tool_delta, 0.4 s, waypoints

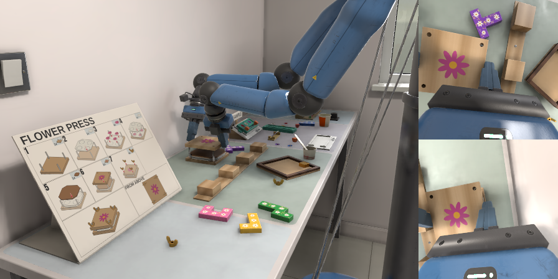R -77 374 1328, -22 88 -41, -89 -1 45, 0. L 49 375 1267, 22 88 42, 90 -1 -44, 0. Base. Camera 443, 0 27 96, 100 2 0

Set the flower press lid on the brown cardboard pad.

R498498506501500500500 L497498504501500500501 B500500500
